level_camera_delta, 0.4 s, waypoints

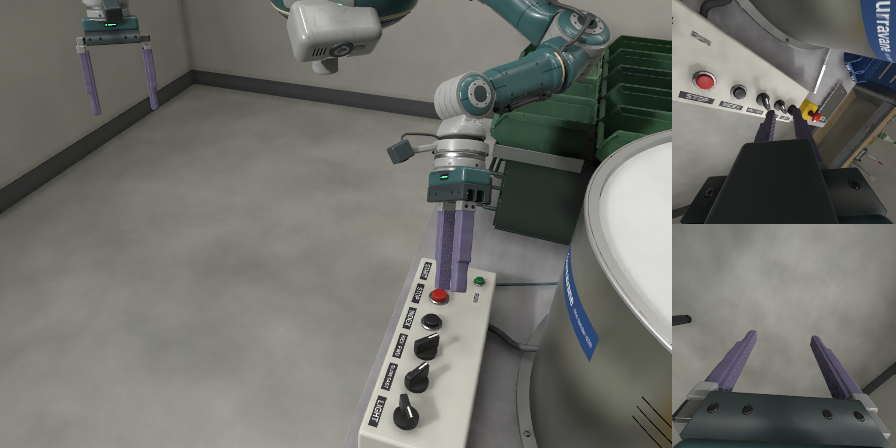R -351 379 870, 2 98 -19, -94 -4 -33, 80. L 143 459 518, -8 79 -61, 36 -55 -76, 25. Camera 1333, 0 58 81, 100 0 0

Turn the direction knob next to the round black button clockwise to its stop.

R500500500 L495512500
